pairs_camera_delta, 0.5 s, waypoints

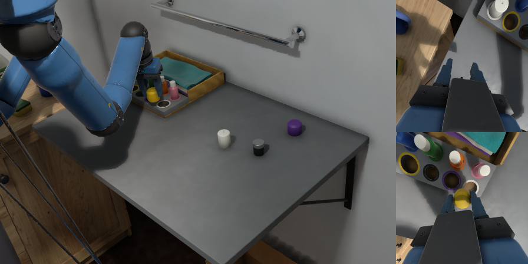R -147 -131 1571, 17 68 71, 96 5 -28, 40. L -421 -149 1631, 28 55 78, 87 19 -45, 46. Base. Camera 846, -12 -82 -57

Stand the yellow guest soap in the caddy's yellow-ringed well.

R: position x=-80 y=-44 z=+84 rotation rx=-1.0 ry=-8.3 rz=-5.5 grip=-6 | L: position x=+0 y=+0 z=+0 | base forward=+0 left=+0 turn_left=+0.0
